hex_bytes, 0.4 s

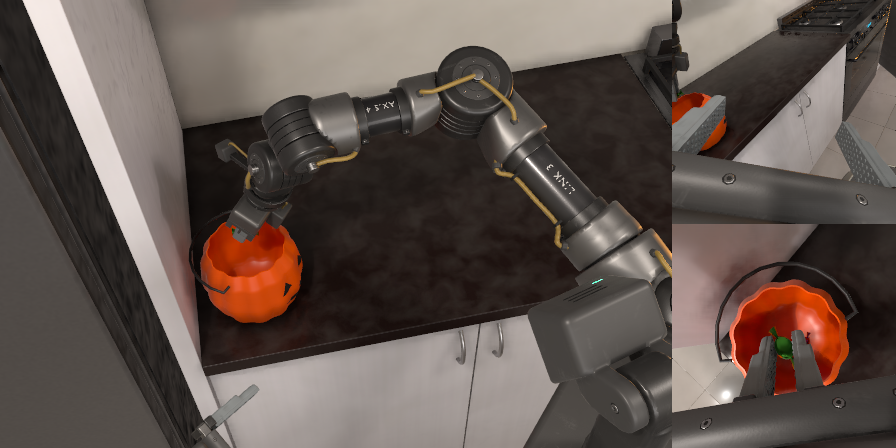R -210 976 810, -39 90 19, 44 0 90, 17. L -124 889 417, 57 29 76, 64 42 -64, 110. Camera 1160, -5 77 64, 100 7 0

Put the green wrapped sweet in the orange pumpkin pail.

79B7F78CE80873B804E01800800800800800800000
